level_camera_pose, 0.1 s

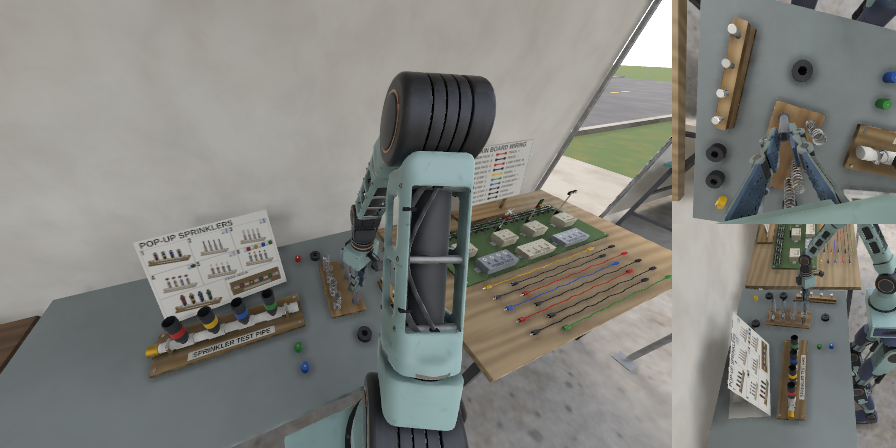R 73 625 467, 0 100 0, -69 0 -73, 18. Base. Camera 754, 0 62 78, 100 0 0
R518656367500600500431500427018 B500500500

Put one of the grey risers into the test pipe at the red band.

R517647366500600500431500427012
